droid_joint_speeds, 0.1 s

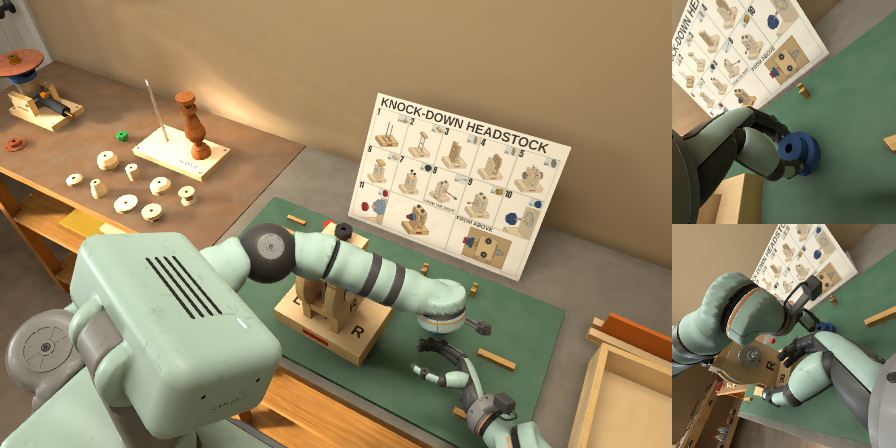R joints 35 90 -58 129 -132 -21 -43, 386 -157 146, -12 99 7, 93 13 -34, 41, tips 12 13 104, 20 66 105, 5 66 105. L joints 108 -1 -101 55 -133 88 -100, 540 -138 44, 0 0 -100, -94 -34 0, 29, tips 13 -18 104, 20 -60 105, 5 -59 105. Torso joints 240. Base. Camera -18 -257 908, 58 36 -74, 50 -87 -3

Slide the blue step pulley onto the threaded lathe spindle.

[0.00, 0.00, 0.00, 0.00, 0.00, 0.00, 0.00, 0.49, 0.000, 0.000, 0.000, 0.000, 0.000, 0.000, 0.000, 0.000, 0.000, 0.09, 0.05, 0.02, 0.08, 0.04, 0.05, -0.02, 0.82, 0.000, 0.000, 0.000, 0.000, 0.000, 0.000, 0.000, 0.000, 0.000, 0.000, 0.000, 0.000, 0.00]
